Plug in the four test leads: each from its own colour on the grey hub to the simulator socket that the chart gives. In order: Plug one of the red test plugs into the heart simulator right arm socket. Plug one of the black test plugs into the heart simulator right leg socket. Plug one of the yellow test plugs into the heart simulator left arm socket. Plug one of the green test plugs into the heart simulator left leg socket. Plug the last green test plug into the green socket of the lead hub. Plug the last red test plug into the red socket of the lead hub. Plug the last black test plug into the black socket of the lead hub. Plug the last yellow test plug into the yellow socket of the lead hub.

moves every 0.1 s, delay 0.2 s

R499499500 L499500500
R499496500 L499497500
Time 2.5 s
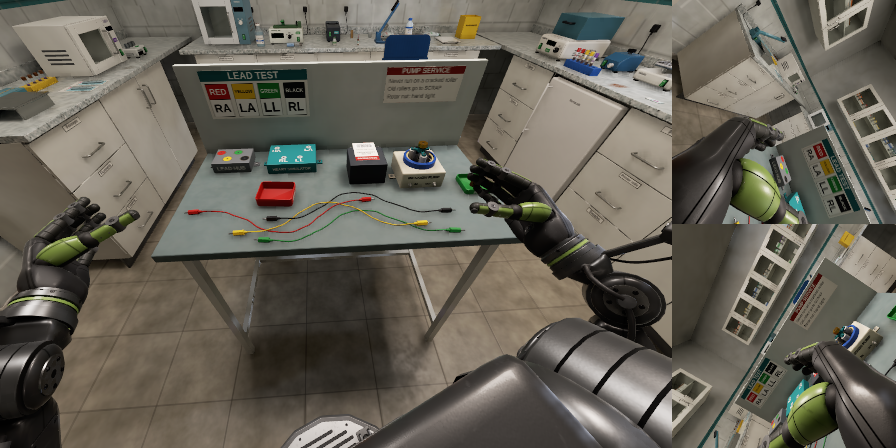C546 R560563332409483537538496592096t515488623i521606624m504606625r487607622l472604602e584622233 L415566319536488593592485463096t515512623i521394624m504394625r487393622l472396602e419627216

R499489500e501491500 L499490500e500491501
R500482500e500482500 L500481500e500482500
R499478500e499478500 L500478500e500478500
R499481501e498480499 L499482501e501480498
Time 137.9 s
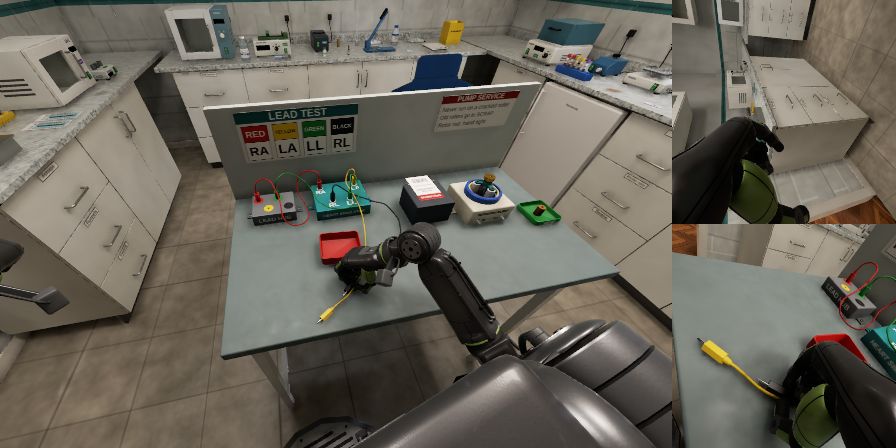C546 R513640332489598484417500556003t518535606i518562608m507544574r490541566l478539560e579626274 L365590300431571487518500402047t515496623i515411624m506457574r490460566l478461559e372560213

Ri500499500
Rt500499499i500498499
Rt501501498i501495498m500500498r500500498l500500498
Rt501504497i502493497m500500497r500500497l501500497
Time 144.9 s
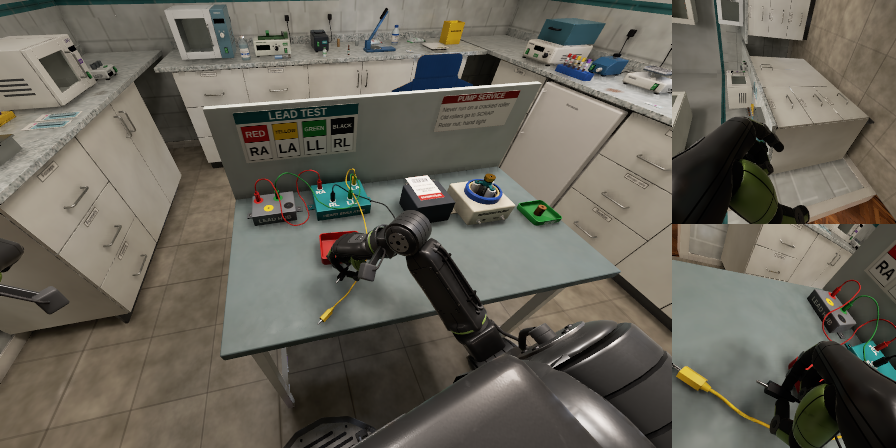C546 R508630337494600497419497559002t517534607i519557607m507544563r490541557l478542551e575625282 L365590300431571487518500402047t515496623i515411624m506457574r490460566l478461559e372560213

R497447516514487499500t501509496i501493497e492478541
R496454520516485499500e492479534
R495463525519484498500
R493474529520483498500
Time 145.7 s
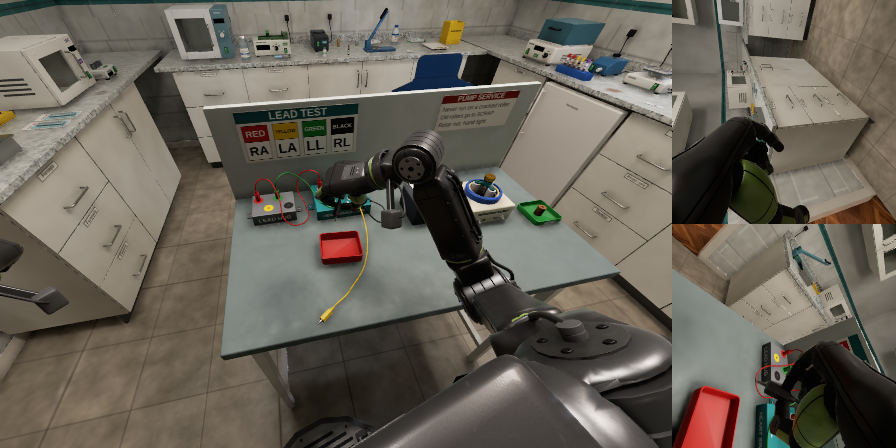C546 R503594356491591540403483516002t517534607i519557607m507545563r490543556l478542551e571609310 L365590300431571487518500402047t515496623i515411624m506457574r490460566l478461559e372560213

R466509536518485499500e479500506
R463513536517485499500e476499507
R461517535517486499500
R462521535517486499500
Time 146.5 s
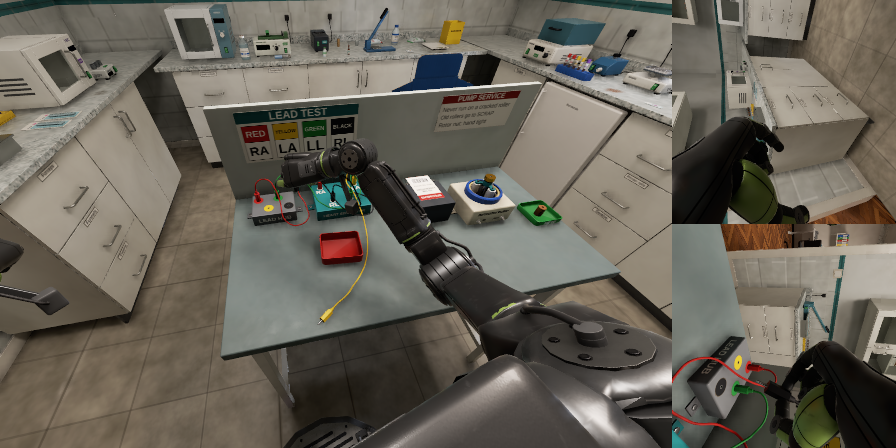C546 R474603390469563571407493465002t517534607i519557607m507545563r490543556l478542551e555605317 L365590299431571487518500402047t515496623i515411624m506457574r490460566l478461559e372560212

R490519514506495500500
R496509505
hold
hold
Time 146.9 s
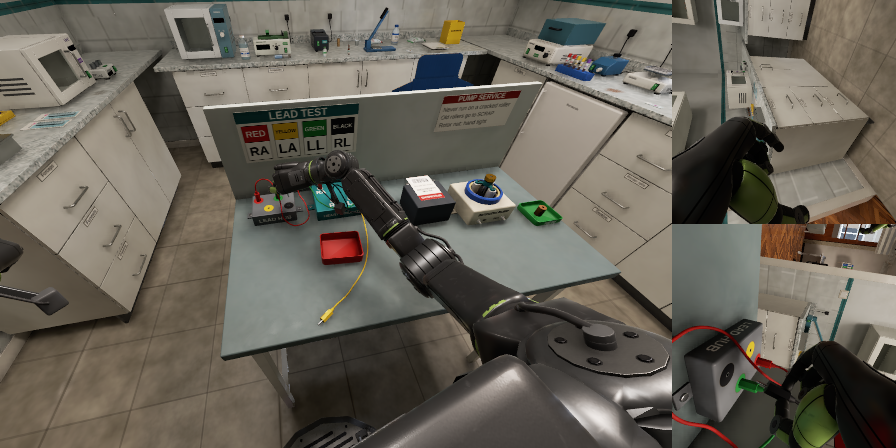C546 R465614400460553575412500453002t517534607i519557607m507545563r490543556l478542551e546602319 L365590299431571487518500402047t515496623i515411624m506457574r490460566l478461559e372560212

hold
R500507501499500502500
R500515503499500503500
R500517502
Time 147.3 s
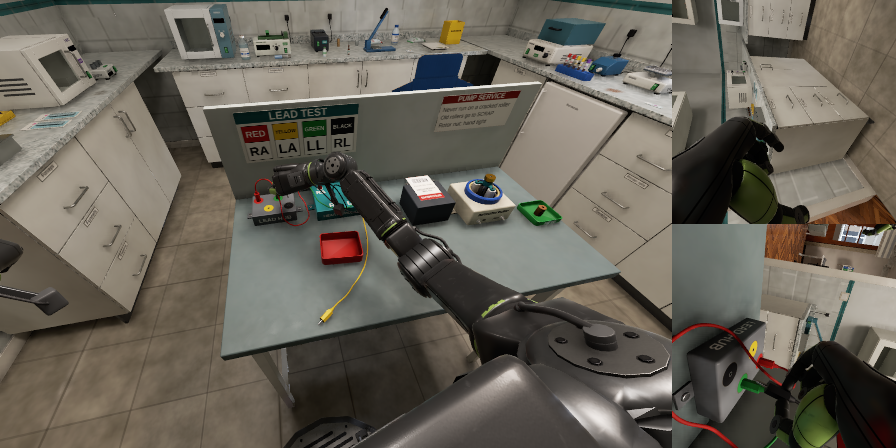C546 R464614401460553575412500453002t517534607i519557607m507545563r490543556l478542551e546603319 L365590299431571487518500402047t515496623i515411624m506457574r490460566l478461559e372560212

R501513500
R501509499
R501506499
R502503499
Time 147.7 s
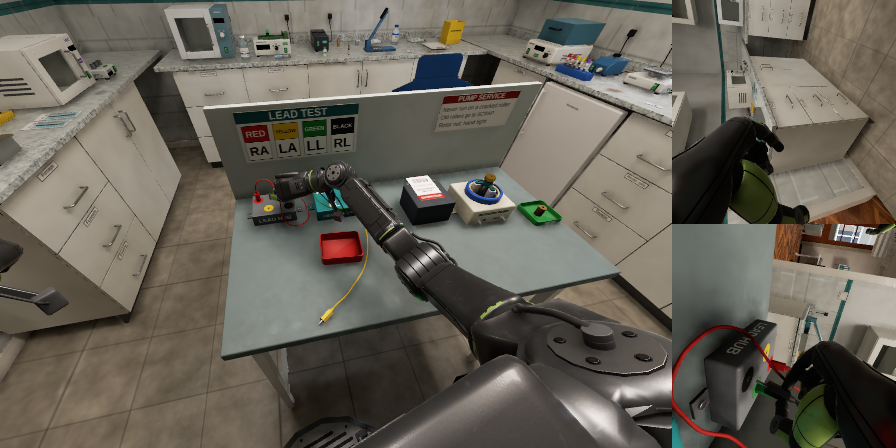C546 R464621402459553574412498453002t517534607i519557607m507545563r490543556l478542551e544604317 L365590299431571487518500402047t515496623i515411624m506457574r490460566l478461559e372560212

R503501498
R504499495
R505499493
R506499492
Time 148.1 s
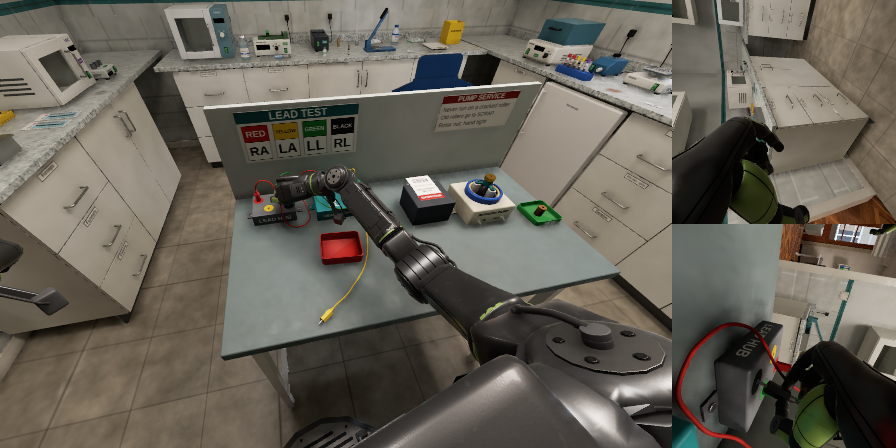C546 R464623402459552575412498453002t517534607i519557607m507545563r490543556l478542551e544605317 L365590299431571487518500402047t515496623i515411624m506457574r490460566l478461559e372560212

R506500492
R504501494
R502503498
Rt501507496i501493497
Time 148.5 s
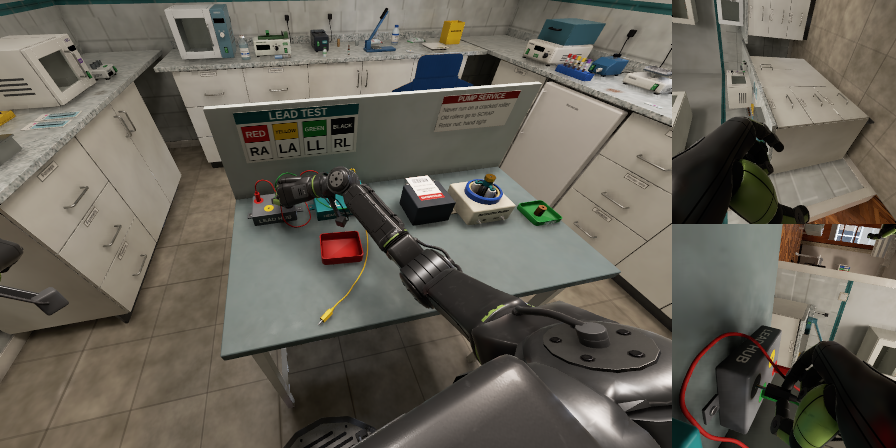C546 R466623399459552575412498453002t517534607i518557607m507545563r490543556l478542551e547607315 L365590299431571487518500402047t515496623i515411624m506457574r490460566l478461559e372560212

Rt501506497i501494498
Ri501493497
Rt502508496
Rt502510495i502491495
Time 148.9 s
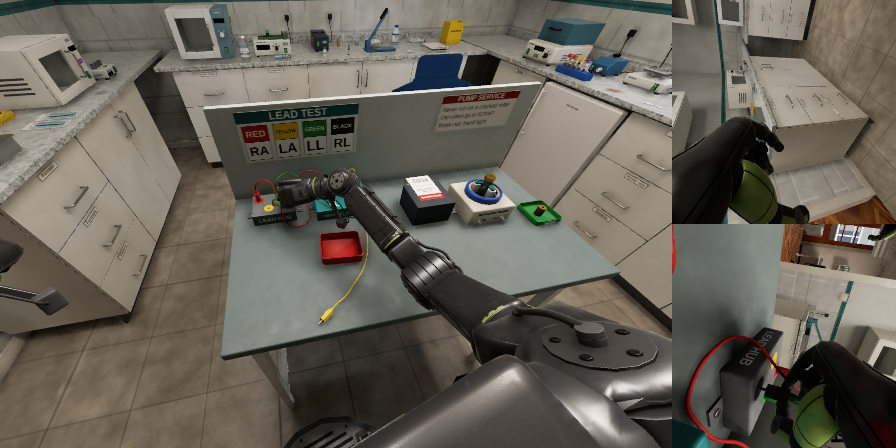C546 R466624398459552575412498453002t517534606i518557607m507545563r490543556l478542551e547607315 L365590299431571487518500402047t515496623i515411624m506457574r490460566l478461559e372560212

R502500499t503514493i503488493
R502501499t503514492
R502502499i503487492
R501503500
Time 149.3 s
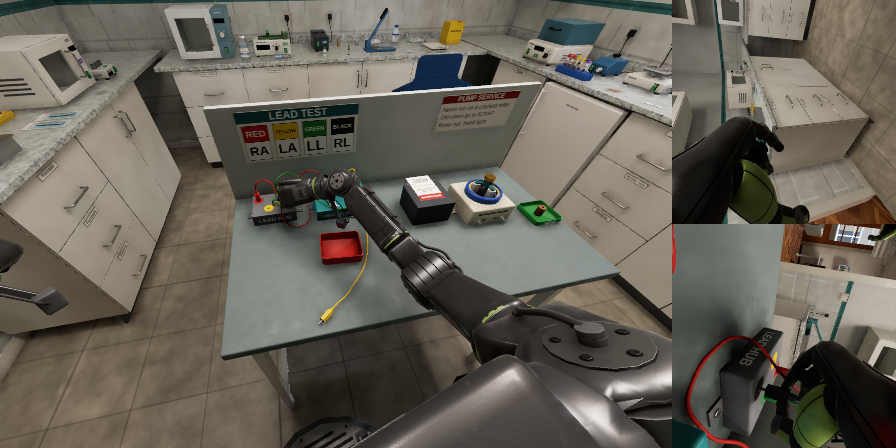C546 R466624398459553575412498453001t517534606i519557607m507545563r490543556l478542551e547607315 L365590299431571487518500402047t515496623i515411624m506457574r490460566l478461559e372560212

R501504500
R501503499
hold
hold
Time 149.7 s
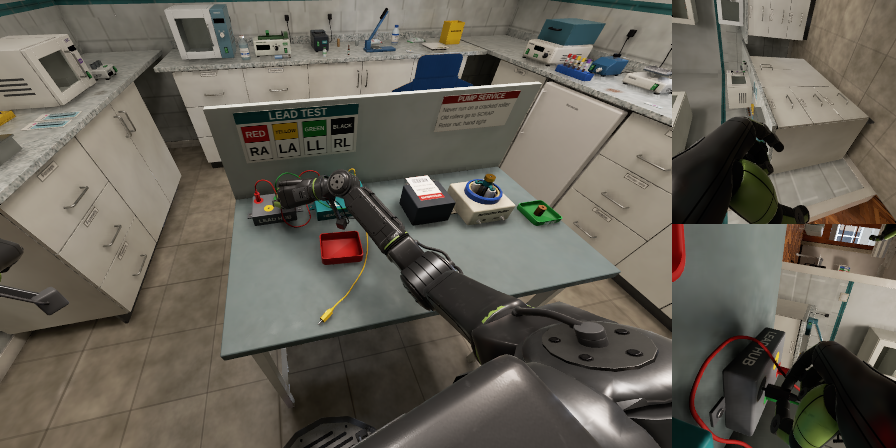C546 R466624399459552575412498453001t517535606i518557607m507545563r490543556l478542551e547607315 L365590299431571487518500402047t515496623i515411624m506457574r490460566l478461559e372560212

R501503499t502517491i503484491
Rt504524483i505478484
Rt505526482i506477482
R501503499t505526482i506476482
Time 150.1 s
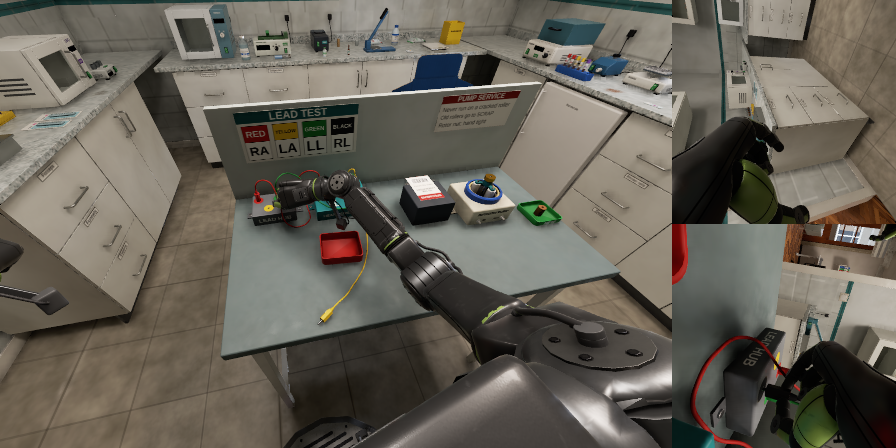C546 R466625399459552575412498453001t517535606i518557607m507545563r490543556l478542551e547608315 L365590299431571487518500402047t515496623i515411624m506457574r490460566l478461559e372560213

Ri506476482
R501504498
R502505499
R502507499
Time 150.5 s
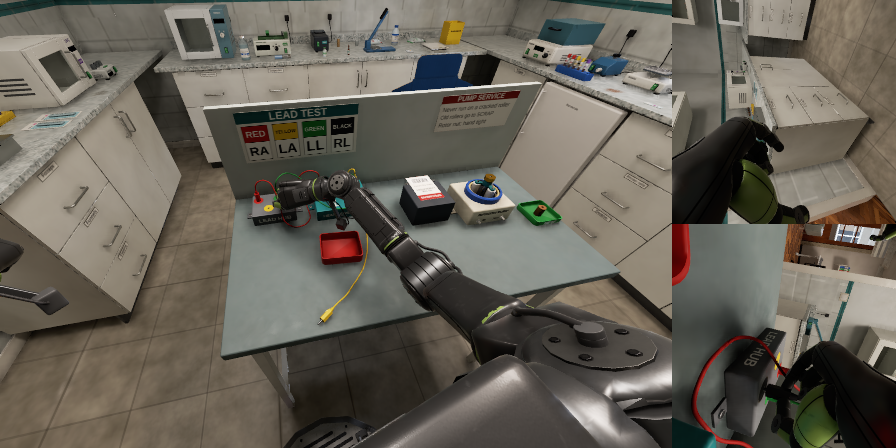C546 R466625399459552575412498453001t516535606i518558608m507545563r490543556l478542551e547608315 L365590299431571487518500402047t515496623i515411624m506457574r490460566l478461559e372560213

R502509500
R503510499
R503510499
R503512499
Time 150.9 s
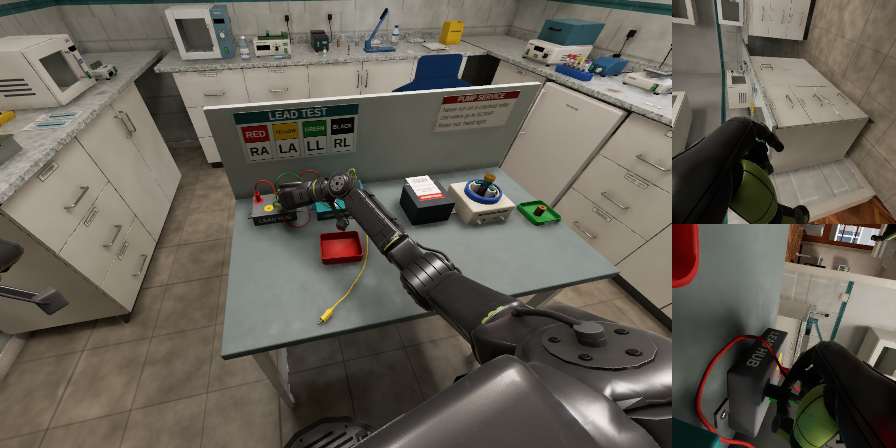C546 R466626399459552575412498453001t516535606i518558608m507545563r490543556l478542551e547608315 L365590300431571487518500402047t515496623i515411624m506457574r490460566l478461559e372560213

R503513499
R503512499
R503507498
R502503498
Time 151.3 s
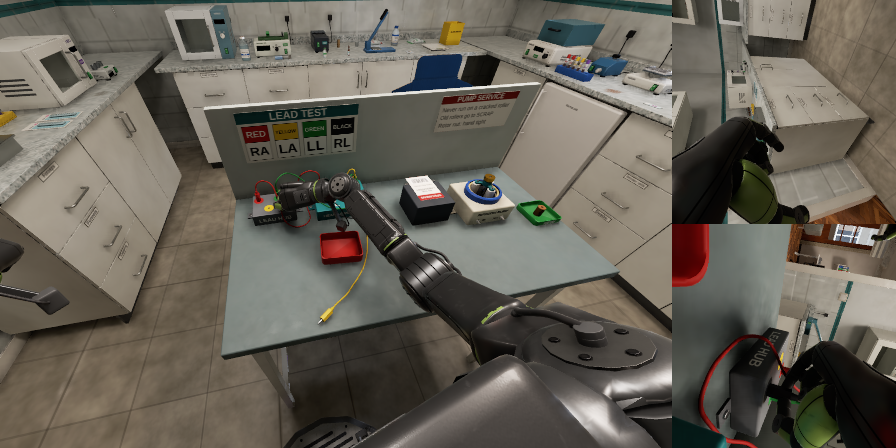C546 R466627400458551575412497453000t515536606i518558608m507545563r490543556l478542551e547608315 L365590300431571487518500402047t515496623i515411624m506457574r490460566l478461559e372560213

R501499497
R501496497
R501496497
hold
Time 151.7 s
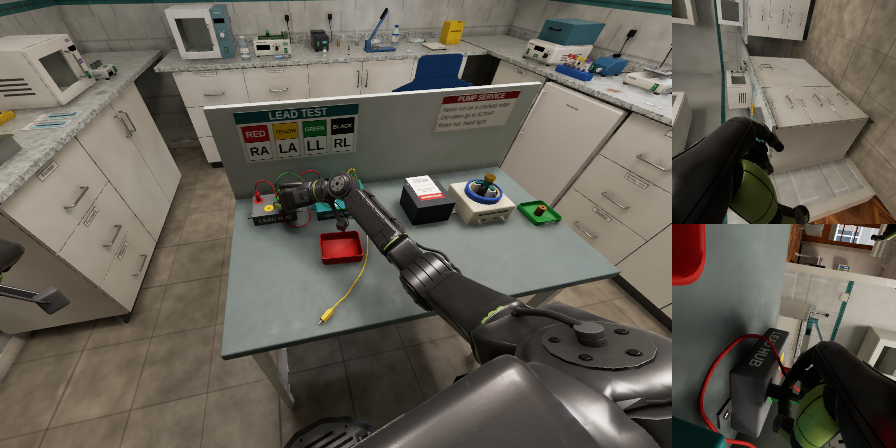C546 R466626399459553574412497453000t516536606i518558608m507545563r490543556l478542551e547608315 L365590300431571487518499402047t515496623i515411624m506457574r490460566l478461559e372560213

Rt505526482i506475481
hold
hold
R501496498t504519489i504482487m500500502r500500502l501499501
Rt502503496i501497495m500498507r500498506l501498505
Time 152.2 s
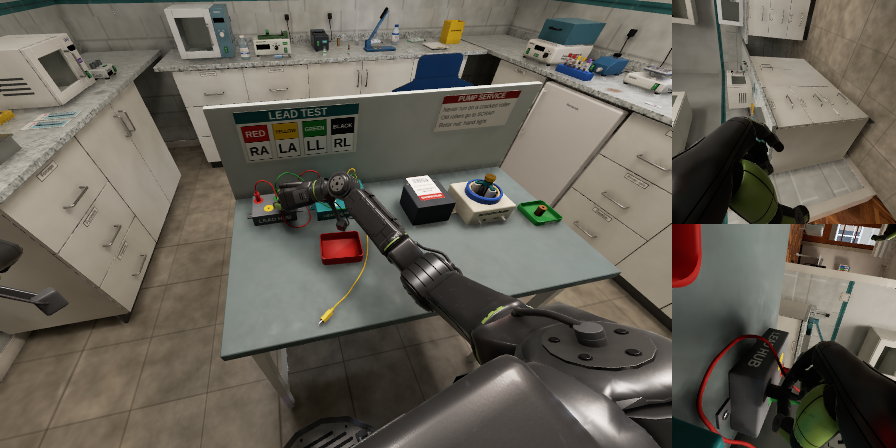C546 R466626398459553574412498453000t516536606i518557608m507545563r490543556l478542551e547608314 L365590299431571487518500402047t515496623i515411624m506457574r490460566l478461559e372560212

Rt501492500i499509499m499500508
Rt501490500i499511499m499501507r500499507
Rt501490502i499511501m500500505l500500502
Rt500496501i499504501r500500502
Rm500499502r500500502l500500502
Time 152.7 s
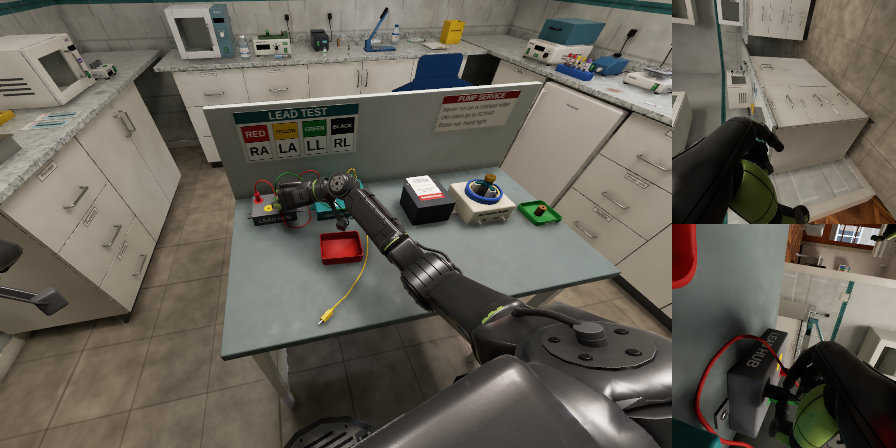C546 R466625398459552575412498453010t517530606i518564607m506544571r490540563l479540556e547608314 L365590299431571487518500402047t515496623i515411624m506457574r490460566l478461559e372560212

Rt500501499i500498500
hold
Rl500499501
hold
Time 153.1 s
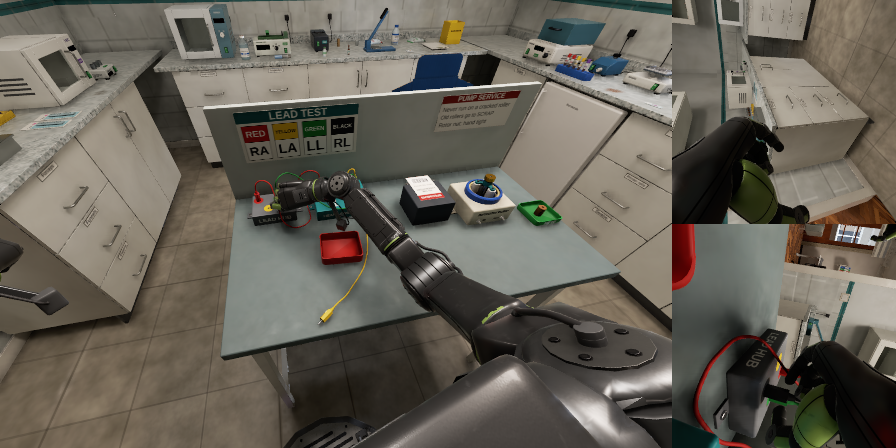C546 R466626398459553574412498453014t517526606i517568608m506543574r490540566l478540558e547608315 L365590299431571487518500402047t515496623i515411624m506457574r490460566l478461559e372560212

R502498498
R504494494l501500501
R507489488499501500500
R511484481497502500500
R515481474494504501500
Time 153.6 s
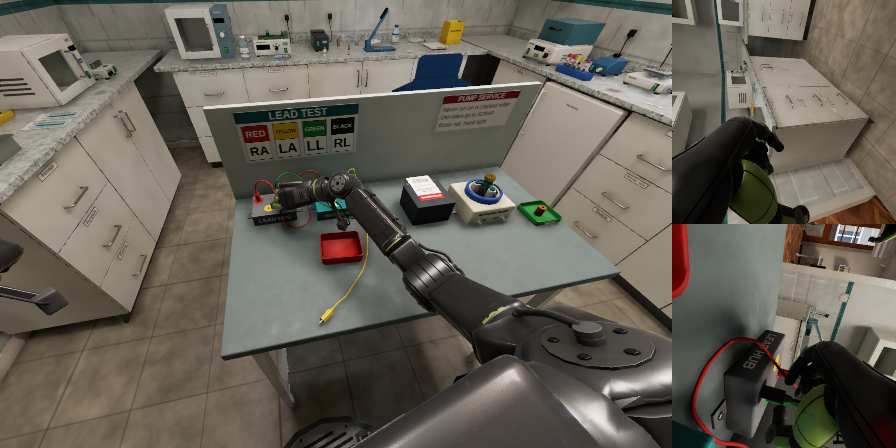C546 R467624397459553575412498453014t517526606i517568608m506543574r490540566l479539559e548608314 L365590299431571487518500402047t515496623i515411624m506457574r490460566l478461559e372560212

R517479467490508501500e519511488
R518479461486511501500e516511486
R518482460483513501500e513510487
R518485460481514501500e509509488
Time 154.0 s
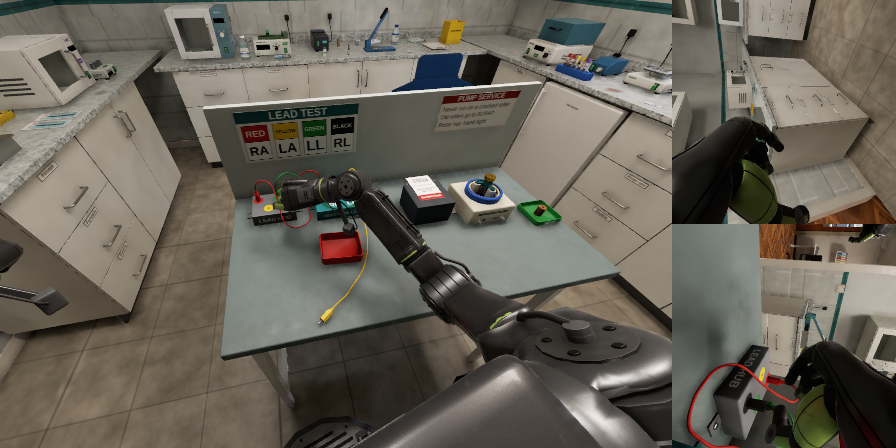C546 R473616384465561571408492462014t517526606i517568608m506543574r490540566l479539560e556612310 L365590299431571487518500402047t515496623i515411624m506457574r490460566l478461559e372560212

R517488461480515501500
R517490462479515501500
R517494462479516501500
R516496463479516501500
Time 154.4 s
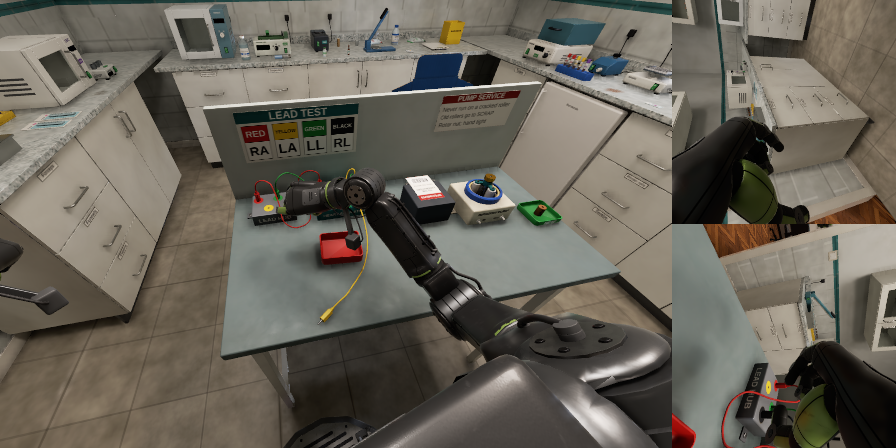C546 R480611366478578558403483485014t517526606i517568608m506543574r490540566l479539560e561616305 L365590299431571487518500402047t515496623i515411624m506457574r490460566l478461559e372560213

R516499462479515502500
R516501462479515502500e497510486
R517505463479515501500e496511484
R517508463479515500500e498511482
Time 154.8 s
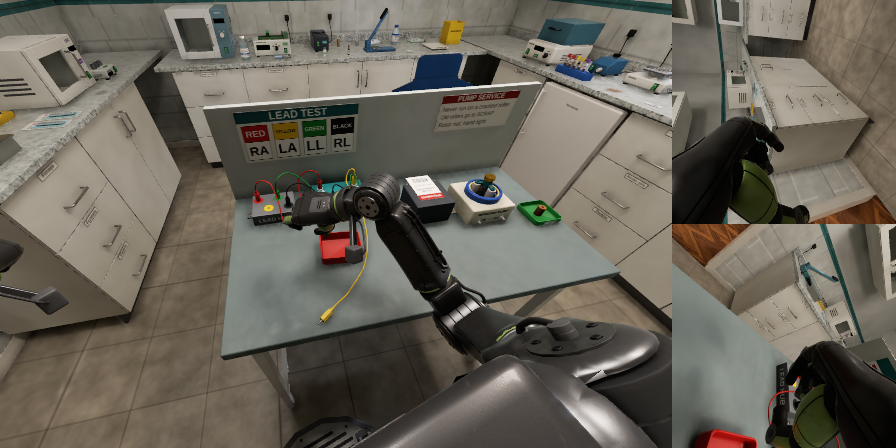C546 R488611349487592536403481514014t517526606i517568608m506543574r490540566l479539560e562619300 L365590300431571487518500402047t515496623i515411624m506457574r490460566l478461559e372560213

R516512463479515501500e500511478
R517514464480515501500e501512474
R516518466481514501500e507511473
R515520469482513501500e518506476
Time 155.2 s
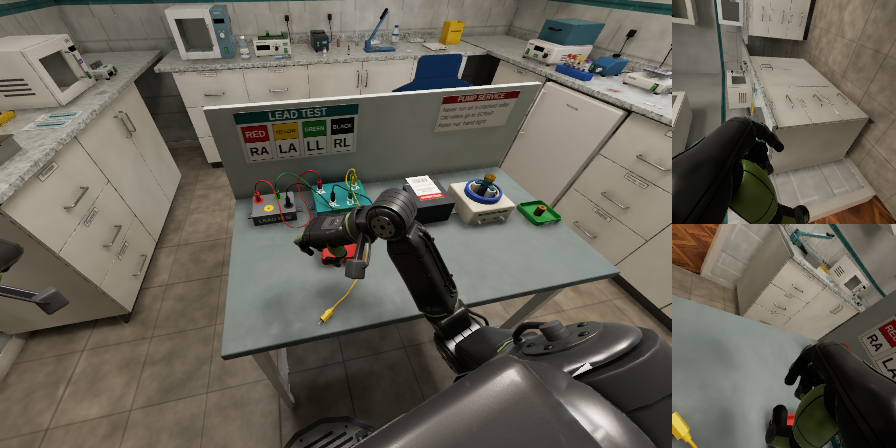C546 R495616332490599509409487541014t517526606i517568608m506543574r490540566l479539560e562625291 L365590300431571487518500402047t515496623i515411624m506457574r490460566l478461559e372560213

R512519476486510500500e518504479
R509515483490507500500e511503481
R504509491e504503488
R501503497499501500500
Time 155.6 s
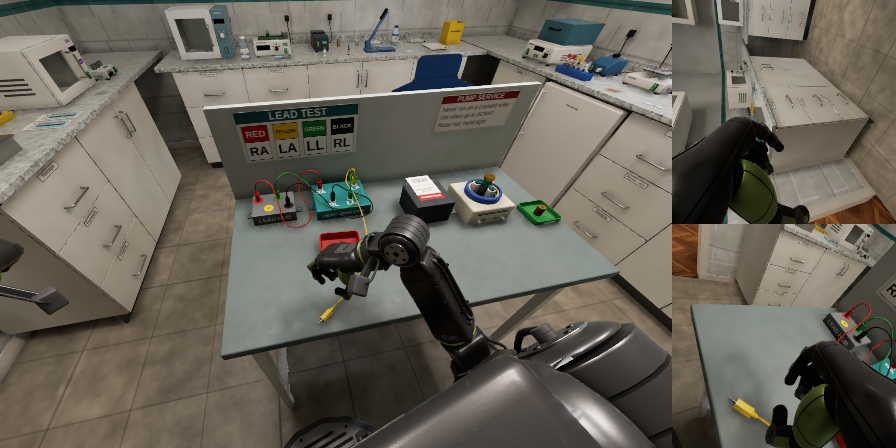C546 R500624319489599487418498558014t517526606i517568608m506543574r490540566l479539560e568628280 L365590300431571487518500402047t515496623i515411624m506457574r490460566l478461559e372560213

hold
hold
R500507498500501500500
R499517496500503500500
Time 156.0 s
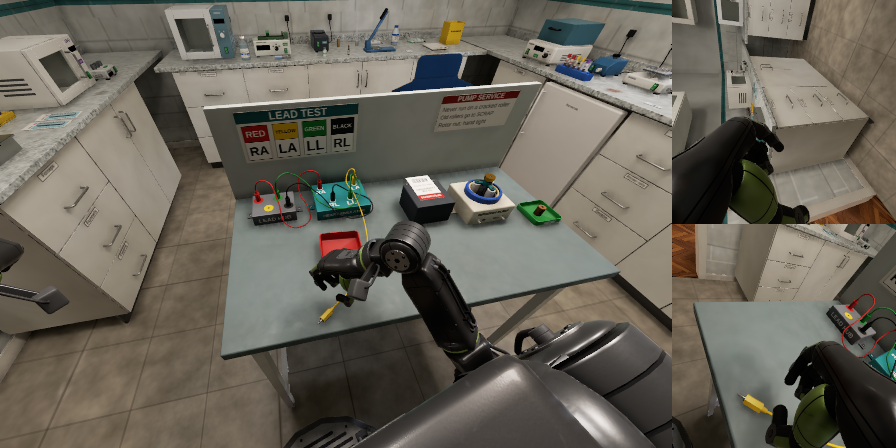C546 R500625318489598485420500559014t517526606i517568608m506543574r490540566l479539560e569629277 L365590300431571487518500402047t515496623i515411624m506457574r490460566l478461559e372560213

R499524494500504500500
R499526494500504500500
R498525495500503500500
R499522496500502501500
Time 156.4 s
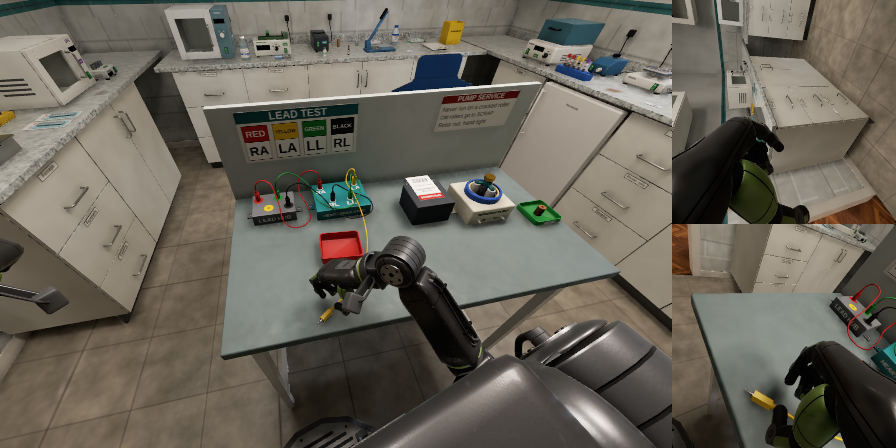C546 R500632317488598485422500562014t517526606i517568608m506543574r490540566l479539560e570630271 L365590300431571487518500402047t515496623i515411624m506457574r490460566l478461559e372560213

R499517497
R500511498500501500500
R501505499
Rt500504501i500495500
